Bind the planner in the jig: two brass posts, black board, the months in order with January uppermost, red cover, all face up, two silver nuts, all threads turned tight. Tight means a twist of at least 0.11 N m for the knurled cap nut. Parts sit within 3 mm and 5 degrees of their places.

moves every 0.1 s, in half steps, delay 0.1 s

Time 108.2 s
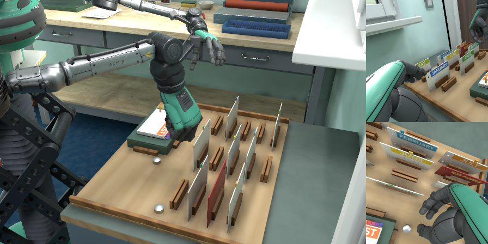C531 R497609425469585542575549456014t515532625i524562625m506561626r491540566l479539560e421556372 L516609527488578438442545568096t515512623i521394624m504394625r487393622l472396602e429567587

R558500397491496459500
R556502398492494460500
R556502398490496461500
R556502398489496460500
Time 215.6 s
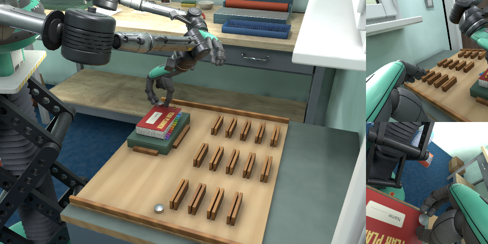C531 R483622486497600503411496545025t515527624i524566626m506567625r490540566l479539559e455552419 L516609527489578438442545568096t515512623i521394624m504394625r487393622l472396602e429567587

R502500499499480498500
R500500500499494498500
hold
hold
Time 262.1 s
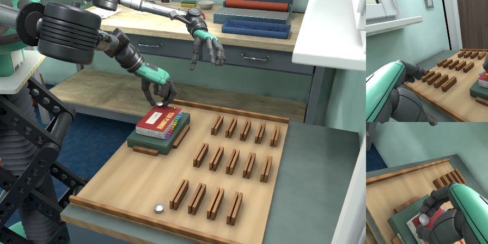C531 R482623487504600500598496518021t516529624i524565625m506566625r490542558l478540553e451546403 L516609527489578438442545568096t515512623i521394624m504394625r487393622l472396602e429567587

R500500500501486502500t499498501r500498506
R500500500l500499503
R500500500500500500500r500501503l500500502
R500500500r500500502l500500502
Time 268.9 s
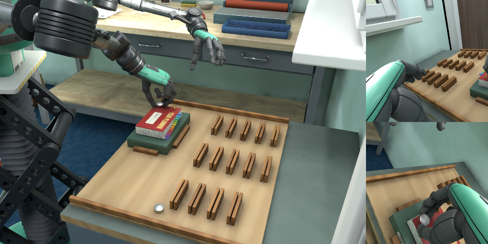C531 R482623487504600501597496523017t514531624i524562626m506565625r490541566l478539559e450542401 L516609527489578438442545568096t515512623i521394624m504394625r487393622l472396602e429567587

R499502503498552501500t503522492i498488496m499486495l501500497
R499502503500558500500t503523491i498487496m499485494r500500497
R500500500500558500500t505525489i497487495m500485493r500500497l501501498e512520549
R500500500500546500500t506524490i498489496r500500497l501501498
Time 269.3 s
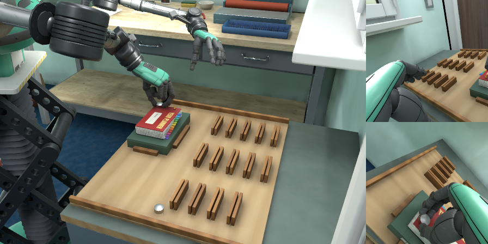C531 R482623488504600500599496484012t512534623i524559625m506563625r490541562l479539556e453547409 L516609527489578438442545568096t515512623i521394624m504394625r487393622l472396602e429567587

R500500500500534500500t507521492i498491497m499486494r500500497l501501498
R499500498498518501500t508520493i498492497m499487494r500500497l500500498
R499500498498506501500t508518494i498493498m499488495l500500498
Rt507516494i498493497r500501498l500500498
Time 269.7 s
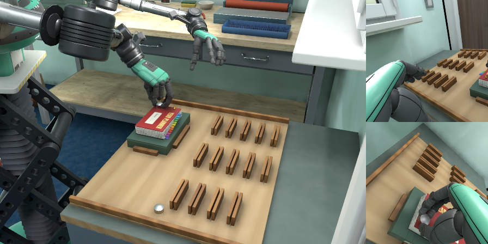C531 R482623488503600499593496464012t513534623i524560625m506563625r490541559l479540554e455549415 L516609527489578438442545568096t515512623i521394624m504394625r487393622l472396602e429567587

Rt505514495i498494498m500489496l500501498
R499500498500504500500t505513496i498495498m500490496r499501498
R500500500500524500500t505514495i498494498m500489495r499501499
R500500500500540500500l500501499
R500500500500530500500t505515495i498493498r500501499
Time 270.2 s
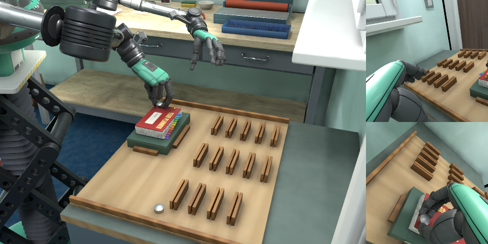C531 R482623488503600499590497457013t514534623i524560625m506563625r490542556l478541552e455550417 L516609527489578438442545568096t515512623i521394624m504394625r487393622l472396602e429567587

R499500498500512500500t507517494i498492497m499488495
Rt508518494i498491497
hold
Rt508522492i497489496m500487494
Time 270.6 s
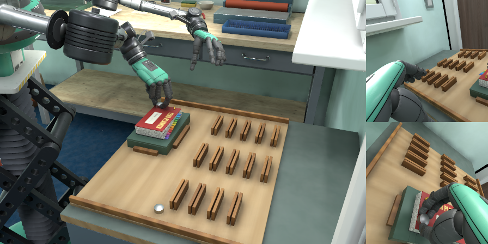C531 R482623487503600498584497445013t513534623i524561625m505562625r490543556l478542551e455553420 L516609527489578438442545568096t515512623i521394624m504394625r487393622l472396602e429567587

Rt508527489i497486495m500485493
R500502500499504498500t508528487i497485494
R500502500499516498500m500484492e503502517
R501502502500530500500
R501502502500536500500
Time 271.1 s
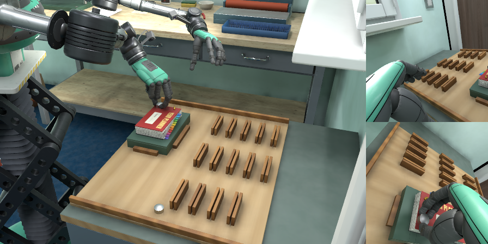C531 R482623487504600498581496442012t513534623i524561625m506562625r490543556l478542551e455553421 L516609527489578438442546568096t515512623i521394624m504394625r487393622l472396602e429567587

R501502502500536500500
R500502500500524500500t511527488
hold
Rt514526489i497488496
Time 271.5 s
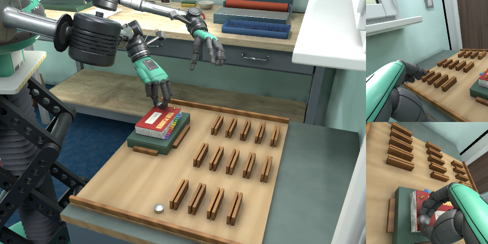C531 R482623488503600498566496425012t510534623i524559624m508563625r490543556l478542551e455556426 L516609527489578438442545568096t515512623i521394624m504394625r487393622l472396602e429567587

hold
Rt511520493i498491497m498487494
Rt503507498i499497498m499495498
Rt499500500i500500499m500501500
Rt500499500i500501500
Rt501498500i500502500m500501500
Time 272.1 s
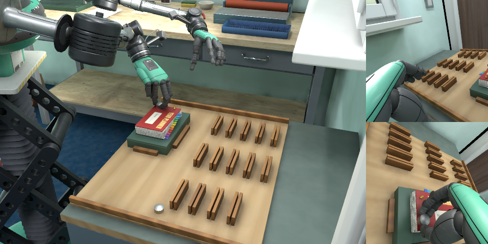C531 R482623488503600498565496424014t509533623i525561624m508565625r490543556l478542551e455556426 L516609527489578438442545568096t515512623i521394624m504394625r487393622l472396602e429567587

Rt501498500i500502500m500502500
Rt502494500i500506500m500506500r500499502l500499501
Rt503493501i500508501m499507500
Rt504494501i499506501m499506500r500497506l501498506
Rm499501500r500498506l501498507
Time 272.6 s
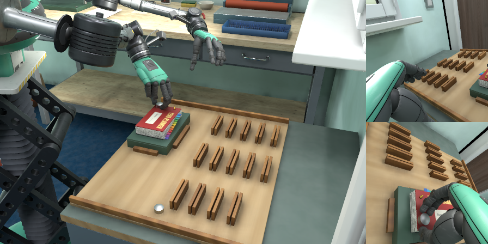C531 R482624487503600498565496424026t511527623i525567625m507570625r490542557l478541551e455556426 L516609527489578438442545568096t515512623i521394624m504394625r487393622l472396602e429567587

Rr500499506
R500500500t501500500i499502500m500498500r500500504l500500503
R500496500
R500480500i500501500r500500502l500500501
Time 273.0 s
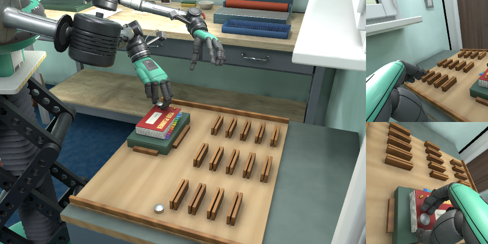C531 R482624488503600498565496424031t514524624i524569625m507571625r490540564l479539558e455556426 L516609527489578438442545568096t515512623i521394624m504394625r487393622l472396602e429567587

R502462499500498500500e507468496
R501442490500490500500i500499500e507452481
R501432478500480500500i500499500e503448460
R502452461500466500500
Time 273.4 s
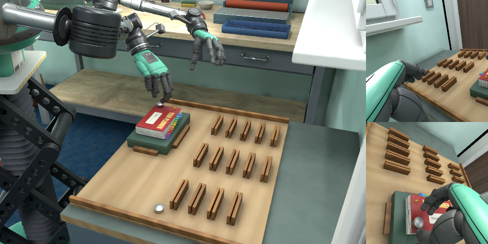C531 R482616487503600498568496426031t514524624i523570625m507570625r490540566l479539559e456550424 L516609527489578438442545568096t515512623i521394624m504394625r487393622l472396602e429567587

R503482448500454500500
R504498443501448502500
R503500441499446503500
R501500442500446500500
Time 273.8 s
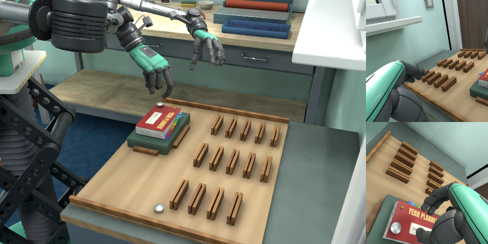C531 R483610477504600499587496451030t514524624i523570625m507570625r490540566l479539559e453543407 L516609527489578438442545568096t515512623i521394624m504394625r487393622l472396602e429567587

R503498444500446500500e444476400
R500500443500446500500e435480408
R501500442500446500500e425486410
R503498444501446502500e418492419
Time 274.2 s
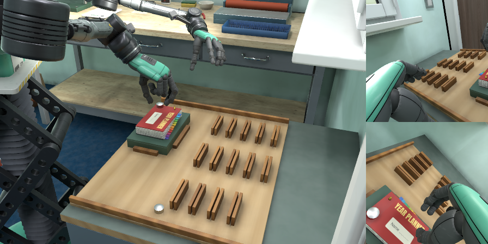C531 R484610464504600499599496490030t514524624i523570625m507570625r490540566l479539559e441538386 L516609527489578438442546568096t515512623i521394624m504394625r487393622l472396602e429567587

R503500444501446502500e416492427
R503500444500446500500
R503500444500446500500
R504498443502446499500
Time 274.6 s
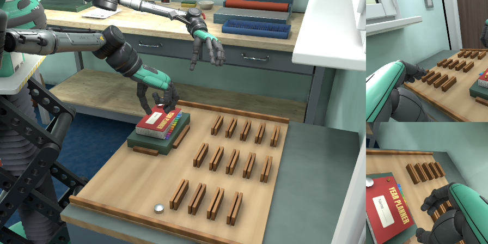C531 R484610452503600500595497531030t514524624i523570625m507570625r490540566l479539559e423537370 L516610527488578438442545568096t515512623i521394624m504394625r487393622l472396602e429567587

R503502444503446501500
R504502446500446500500
R505504447500448500500
R505506447500450500500
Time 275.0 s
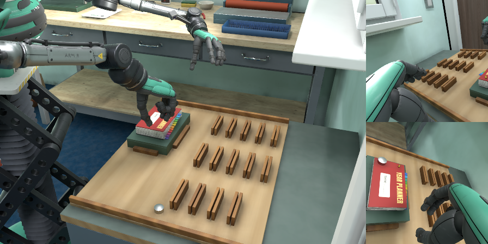C531 R484610440503600502576497565030t514524624i523570625m507570625r490540566l479539559e410537364 L516609527489578438442545568096t515512623i521394624m504394625r487393622l472396602e429567587

R503506448500448500500
R502506447500446500500
R504508446500444500500
R504508446500444500500
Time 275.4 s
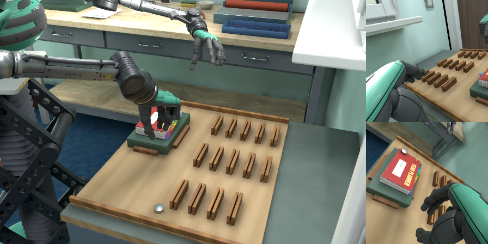C531 R485612428502600503546497589030t514524624i523570625m507570625r490540566l479539559e407538363 L516609527489578438442545568096t515512623i521394624m504394625r487393622l472396602e429567587

R503508444500444500500
R504508443500444500500
R505508445500446500500e539496518
R505508445500446500500
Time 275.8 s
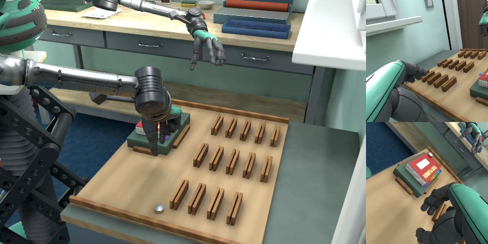C531 R486613415501600503506497600030t514524624i523570625m507570625r490540566l479539559e413539365 L516609527489578438442545568096t515512623i521394624m504394625r487393622l472396602e429567587

R504506443500446500500
R503508444500446500500
R503510444498444501500
R504524446498448501500
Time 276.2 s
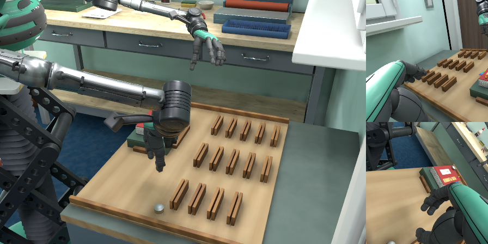C531 R486615403500600504467496594030t514524624i523570625m507570625r490540566l479539559e422539370 L516609527489578438442545568096t515512623i521394624m504394625r487393622l472396602e429567587

R504544450497454499500
R502554466497468499500e539518532
R500552486498484501500
R500536496
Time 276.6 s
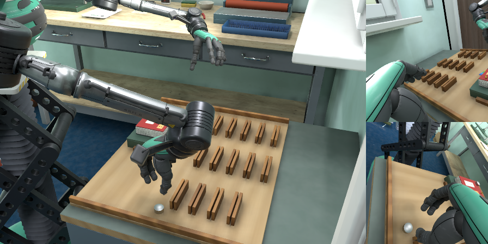C531 R487623393498600503438496578030t514524624i523570625m507570625r490540566l479539559e431543376 L516609527489578438442545568096t515512623i521394624m504394625r487393622l472396602e429567587

R500518500
R500504500499500498500
hold
hold
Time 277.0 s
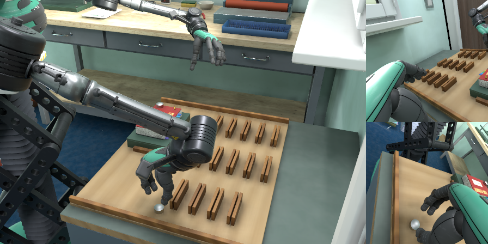C531 R487628393498600503436496577030t514524624i523570625m507570625r490540566l479539559e433545378 L516609527489578438442545568096t515512623i521394624m504394625r487393622l472396602e429567587

R501514502
R501530502499500498500
R501534502
R501530502
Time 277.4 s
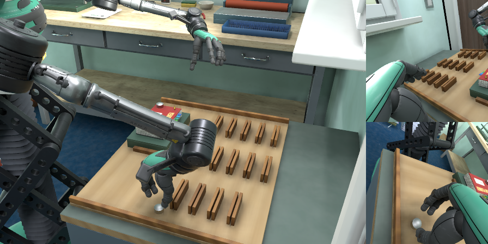C531 R487632393499600503436497577030t514524624i523570625m507570625r490540566l479539559e434547379 L516609527489578438442545568096t515512623i521394624m504394625r487393622l472396602e429567587

R500526500
R500520500
R500512500
hold
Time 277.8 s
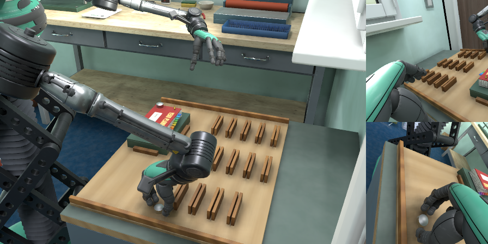C531 R487637393499600502436497577030t514524624i523570625m507570625r490540566l479539559e435550381 L516609527489578438442545568096t515512623i521394624m504394625r487393622l472396602e429567587

Rt500499501
hold
Rt500501500i500498500m500498500
Rt500504500i500496500m500496500
Ri500496500m500496500
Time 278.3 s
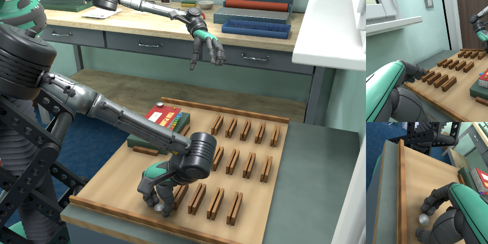C531 R488638393499600502436498577029t515525624i523568625m507569625r490540566l479539559e435550381 L516609527489578438442545568096t515512623i521394624m504394625r487393622l472396602e429567587

Rt500504500i500495500m500496500
Rt500505500i500495500m500496500
Rt500506500m500496500
Rt500503499i500499500m499500500
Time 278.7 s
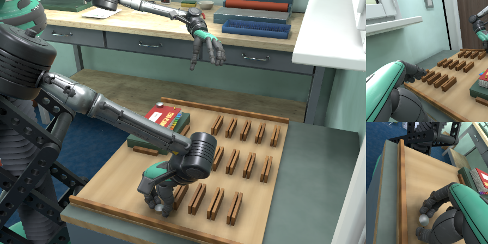C531 R488638393499600502436498577021t515526625i524562625m507563625r490540566l479539559e435550381 L516609527489578438442545568096t515512623i521394624m504394625r487393622l472396602e429567587

Rt501511497i500496499m499497499r500501499l500500499
R497500502t502518495i499493498m500493498r500500497l500500497
R498484501t502523492i498489496m500490496l501500497
R500462500t502520493i498489496m500490496r500500497
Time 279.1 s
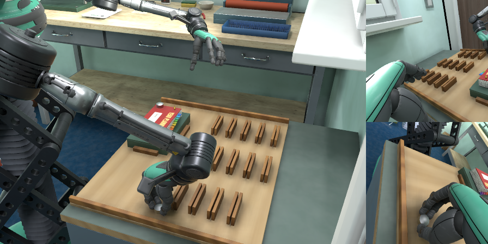C531 R487637393499600502436498577014t515532624i524561625m506562625r490540564l479539558e435550381 L516609527488578438442545568096t515512623i521394624m504394625r487393622l472396602e429567587

R500438504t501517494m499491496r500500497l501501498e488464481
R500424514500498500500t501515495i499490497r500500497l500500498e484460479
R502428548500490500500t501513496i499492497m500493497r500500497l500500498e494466490
R505444582501484502500t501512497i499493498m500494498r500500497l500500498e513474509
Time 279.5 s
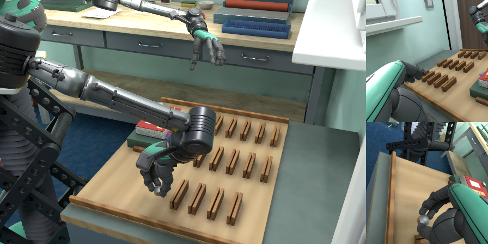C531 R488624396500600502435498576013t515532624i524560625m506561625r490540561l479539555e432544377 L516609527489578438442545568096t515512623i521394624m504394625r487393622l472396602e429567587

R507462604501480502500t501510497i498494498m500495498l500501498e529484524
R508476613501478502500t501509497r500501498l500501498e536492534
R507484616500476500500t500508498i499495499m500496499r500501498e541494543
R507484616500478500500l500501499e544494551
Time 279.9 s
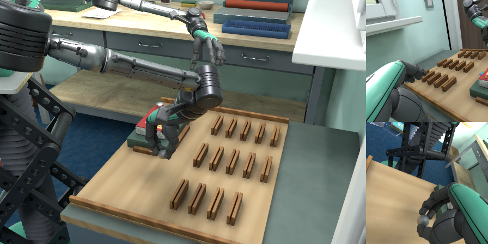C531 R489616419498600502424497565014t515531624i524560625m506561625r490540558l479540552e437540381 L516609527488578438442545568096t515512623i521394624m504394625r487393622l472396602e429567587

R506484614500478500500r500501499l500501499e546498558
R506488614501478502500t501508498i499496498m500496498e544500567
R507492616501478502500t501507499i499497499m500497499r499502499e544500577
R507494616500478500500t501505499i499498499m500498499e541502583
